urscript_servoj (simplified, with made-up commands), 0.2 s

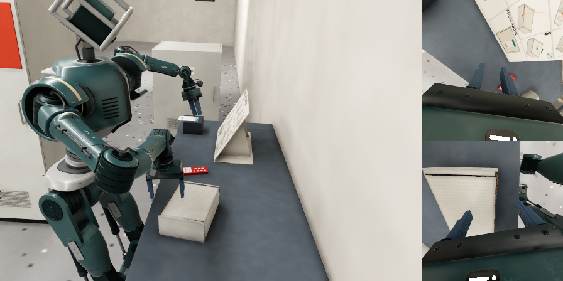R joints 77 31 -100 125 -113 79 -8, 315 -61 121, 6 7 -100, -96 -26 -8, 92. L joints 82 126 -96 111 -78 59 -147, 232 573 197, 34 -8 -94, 75 -58 33, 34. Torso joints 444. Base. Camera 679 -975 753, -21 89 -40, 97 25 4
right: servoj([1.3410, 0.5433, -1.7525, 2.1864, -1.9757, 1.3811, -0.1460])
right: rq_move(41)
left: servoj([1.4320, 2.2003, -1.6720, 1.9286, -1.3654, 1.0338, -2.5577])
left: rq_move(176)
set_torso([0.444])
set_base([0.000, 0.000, 0.0000])

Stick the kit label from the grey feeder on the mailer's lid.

right: servoj([1.3595, 0.7032, -1.7907, 2.2808, -2.0409, 1.2538, -0.4383])
left: servoj([1.5025, 2.2740, -1.7464, 1.7801, -1.2902, 1.0152, -2.6360])
set_torso([0.446])
